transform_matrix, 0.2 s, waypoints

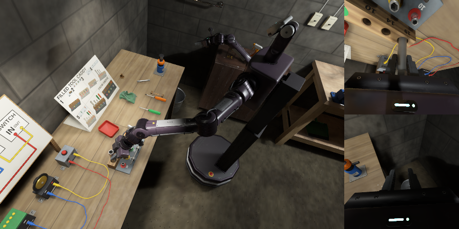R 643 -280 220, 83 3 -56, 3 -100 -1, 30. L 402 823 121, 33 46 -82, -81 58 0, 23. Base. Camera -28 1031 1100, 31 -52 -79, -76 -64 13
right matrix: 0.563 0.026 0.826 0.643 0.009 -1.000 0.026 -0.280 0.826 -0.007 -0.564 0.220; gripper: 0.030
left matrix: -0.478 -0.812 0.335 0.402 -0.668 0.583 0.461 0.823 -0.570 -0.003 -0.822 0.121; gripper: 0.023
base: 0.000 0.000 0.000

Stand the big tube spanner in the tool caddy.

right matrix: 0.563 0.026 0.826 0.643 0.009 -1.000 0.026 -0.279 0.826 -0.007 -0.563 0.220
left matrix: -0.480 -0.812 0.333 0.403 -0.668 0.584 0.461 0.823 -0.569 -0.001 -0.823 0.120; gripper: 0.038
